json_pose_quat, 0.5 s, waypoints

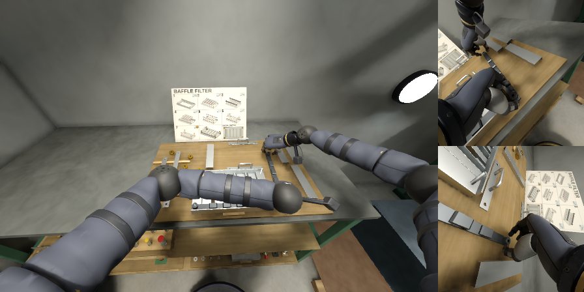R 679 -260 888, 40 -13 -91, 31 95 0, 16, tips 15 25 124, 16 68 126, 7 44 74, -10 40 66, -21 39 59. L 402 -246 888, -7 -20 -98, -95 30 0, 16, tips 15 -26 124, 15 -69 126, 7 -43 74, -10 -40 66, -21 -39 59. Base. Camera 135 -1 1400, 76 0 -65, -1 -100 0
{"right": {"position": [0.679, -0.260, 0.888], "rotation": [0.213, 0.152, 0.965, -0.033], "gripper": 0.016, "thumb": [0.015, 0.025, 0.124], "index": [0.016, 0.068, 0.126], "middle": [0.007, 0.044, 0.074], "ring": [-0.010, 0.040, 0.066], "little": [-0.021, 0.039, 0.059]}, "left": {"position": [0.402, -0.246, 0.888], "rotation": [0.086, 0.587, -0.803, 0.060], "gripper": 0.016, "thumb": [0.015, -0.026, 0.124], "index": [0.015, -0.069, 0.126], "middle": [0.007, -0.043, 0.074], "ring": [-0.010, -0.040, 0.066], "little": [-0.021, -0.039, 0.059]}, "base": [0.000, 0.000, 0.000]}

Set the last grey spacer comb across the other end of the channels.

{"right": {"position": [0.679, -0.260, 0.884], "gripper": 0.015, "thumb": [0.015, 0.027, 0.124], "index": [0.016, 0.065, 0.126], "middle": [0.007, 0.044, 0.073]}, "left": {"position": [0.402, -0.246, 0.884], "rotation": [0.085, 0.587, -0.803, 0.060], "gripper": 0.015, "thumb": [0.015, -0.028, 0.124], "index": [0.015, -0.065, 0.126], "little": [-0.022, -0.039, 0.059]}}
